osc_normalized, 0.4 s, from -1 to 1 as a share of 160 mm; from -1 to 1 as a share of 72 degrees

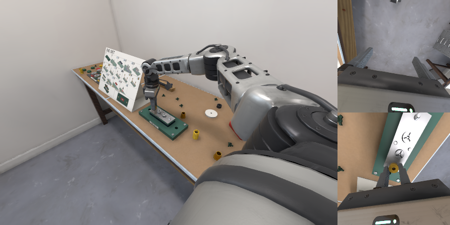R 532 -395 856, 0 0 -100, -59 81 0, 26. L 450 187 1144, 0 0 -100, 0 100 0, 110. Base. Head -46 40. Camera 99 -61 1265, 53 -55 -64, -72 -70 0

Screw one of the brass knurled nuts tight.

[0.000, 0.000, 0.000, 0.000, 0.000, -0.008, 0.26, 0.000, 0.000, 0.000, 0.000, 0.000, 0.000, -1.00, 0.000, 0.000, 0.000, 0.000, 0.000]
